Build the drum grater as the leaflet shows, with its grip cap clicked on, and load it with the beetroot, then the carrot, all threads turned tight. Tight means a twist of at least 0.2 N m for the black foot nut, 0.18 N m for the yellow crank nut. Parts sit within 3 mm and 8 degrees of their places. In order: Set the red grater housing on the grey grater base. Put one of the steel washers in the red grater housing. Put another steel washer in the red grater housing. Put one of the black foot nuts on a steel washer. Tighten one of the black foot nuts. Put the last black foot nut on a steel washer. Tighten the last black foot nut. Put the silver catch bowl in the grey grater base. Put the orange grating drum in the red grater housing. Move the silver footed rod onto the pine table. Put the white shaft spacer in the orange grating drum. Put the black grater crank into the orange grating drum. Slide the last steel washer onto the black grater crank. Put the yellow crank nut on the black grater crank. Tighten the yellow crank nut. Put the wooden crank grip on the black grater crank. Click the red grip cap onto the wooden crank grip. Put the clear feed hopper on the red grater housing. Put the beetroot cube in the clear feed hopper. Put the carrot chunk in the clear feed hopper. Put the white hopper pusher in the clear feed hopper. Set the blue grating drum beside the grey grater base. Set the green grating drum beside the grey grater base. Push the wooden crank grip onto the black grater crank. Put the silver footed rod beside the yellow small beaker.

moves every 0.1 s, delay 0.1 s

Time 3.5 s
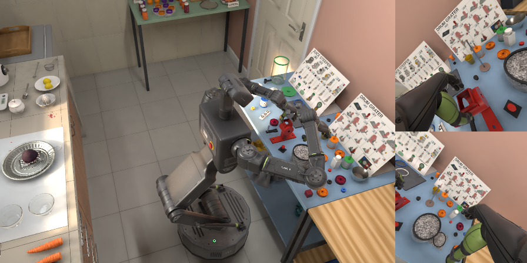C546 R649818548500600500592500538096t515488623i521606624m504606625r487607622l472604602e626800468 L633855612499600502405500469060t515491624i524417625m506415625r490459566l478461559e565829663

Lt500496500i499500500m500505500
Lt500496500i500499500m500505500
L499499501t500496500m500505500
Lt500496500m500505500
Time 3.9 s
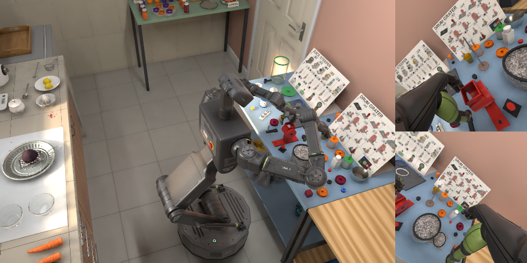C546 R649818548500600500592500538096t515488623i521606624m504606625r487607622l472604602e626800468 L633857612499600502405500470051t515486624i524418625m506422625r490459566l478461559e565829664

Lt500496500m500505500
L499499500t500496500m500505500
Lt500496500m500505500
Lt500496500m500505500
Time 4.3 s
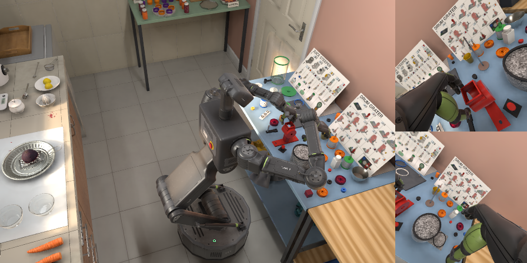C546 R649818548500600500592500538096t515488623i521606624m504606625r487607622l472604602e626800468 L633857613499600502405500470043t515481624i524418625m506428625r490459566l478461559e565829664

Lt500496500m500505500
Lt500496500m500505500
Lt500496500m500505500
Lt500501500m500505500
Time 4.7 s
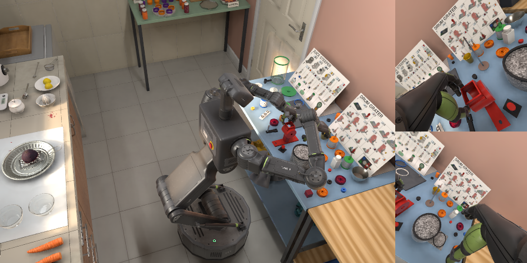C546 R649818548500600500592500538096t515488623i521606624m504606625r487607622l472604602e626800468 L633857613499600502405500470036t515477625i524418625m506434625r490459566l478461559e565829664

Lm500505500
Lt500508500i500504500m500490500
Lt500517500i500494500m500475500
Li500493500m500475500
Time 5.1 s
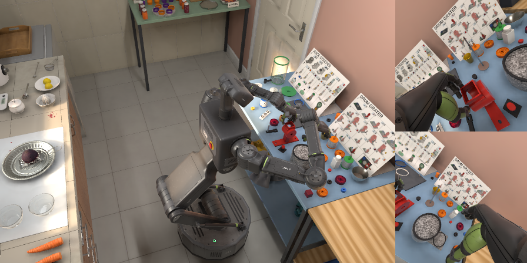C546 R649818548500600500592500538096t515488623i521606624m504606625r487607622l472604602e626800468 L633857613499600502405500470040t515481625i524419625m506433626r490459566l478461559e565829664

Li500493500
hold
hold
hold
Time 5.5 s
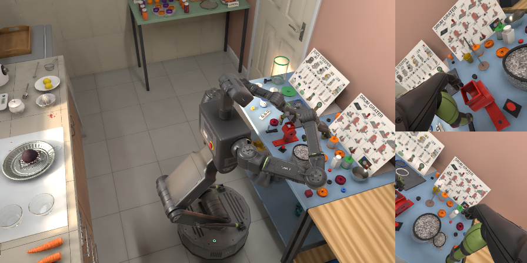C546 R649818548500600500592500538096t515488623i521606624m504606625r487607622l472604602e626800468 L633857613499600502405500470068t515495624i524412625m506412626r490459566l478461559e565829664

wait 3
L499498500
L500493497
L502488494
L504489487499499499500
L506493483498499499500
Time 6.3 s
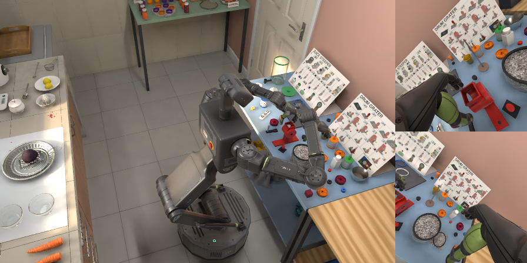C546 R649818548500600500592500538096t515488623i521606624m504606625r487607622l472604602e626800468 L634854611499600502405500469068t515495624i524412625m506412626r490459566l478461559e568828661

L504497488
L501498496
hold
hold
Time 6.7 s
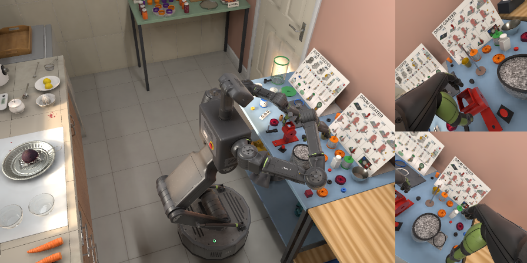C546 R649818548500600500592500538096t515488623i521606624m504606625r487607622l472604602e626800468 L635853606500600500405500469068t515495624i524412625m506412626r490459566l478461559e570828659

L499504501t500495500i500505500m500505500
L499509501500499500500
L499509501t500495500i500505500m500505500
L499506501t500496500i500505500m500505500
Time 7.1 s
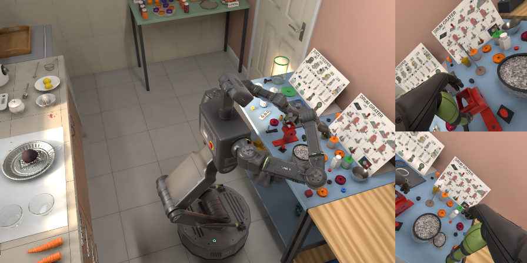C546 R649818548500600500592500538096t515488623i521606624m504606625r487607622l472604602e626800468 L635855606500600500405500468060t515491624i524416625m506416626r490459566l478461559e570830659

Lt500496500i500505500m500505500
L499500501t500496500i500505500m500505500
Lt500496500i500505500m500506500
Lt500496500i500505500m500506500
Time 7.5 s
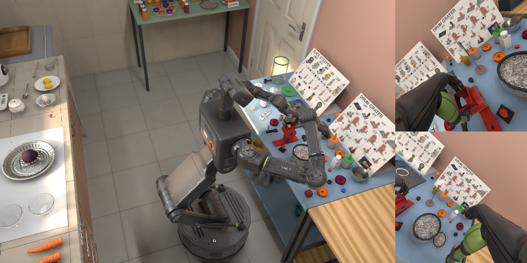C546 R649818548500600500592500538096t515488623i521606624m504606625r487607622l472604602e626800468 L635857607500600500405500468049t515486625i524422625m506422626r490459566l478461559e569830659

Lt500496500i500505500m500506500
Lt500496500i500505500m500500499
Lt500501500i500505500
Lt501487498i499506499m500507498r500500499
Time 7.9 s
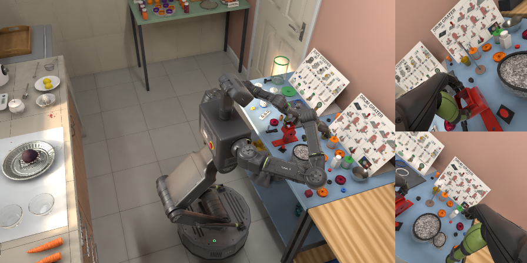C546 R649818548500600500592500538096t515488623i521606624m504606625r487607622l472604602e626800468 L635857607500600500405500468043t515484625i524427626m506426625r490459566l478461559e569830659

Lt502474494i498512497m500514496r500500497l501499498
Lt503463488i498516495m500518494
L499499500t503464489r500500497l501499497
Lt503464488i498518495m499518494r500500497
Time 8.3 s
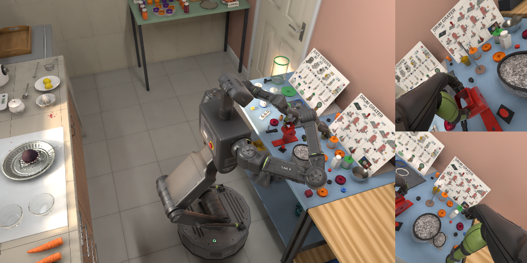C546 R649818548500600500592500538096t515488623i521606624m504606625r487607622l472604602e626800468 L635857607500600500405500468039t515482624i524428625m506428625r490459563l479460557e569830659

L500496501l500500498
L504480506r500500497l500500498
L509462513e505478503
L514455519t503465489r500500497l500499498e504473505
